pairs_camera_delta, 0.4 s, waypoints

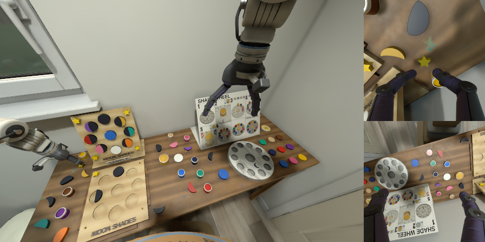R 145 -27 365, 0 73 69, -100 -1 1, 126, tips 0 -74 146, 0 74 147. L -530 204 618, 8 59 80, -91 -28 30, 28, tips 0 23 146, 0 -22 147. Base. Camera 621, 0 -72 -69

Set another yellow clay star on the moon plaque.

R: position x=+0 y=+0 z=+0 rotation rx=+0.0 ry=+0.0 rz=+0.0 | L: position x=-2 y=+18 z=+17 rotation rx=+0.1 ry=+0.4 rz=+0.5 grip=+1 thumb thumb_x=+0 thumb_y=+0 thumb_z=+0 index index_x=+0 index_y=+0 index_z=+0 | base forward=+0 left=+0 turn_left=+0.0
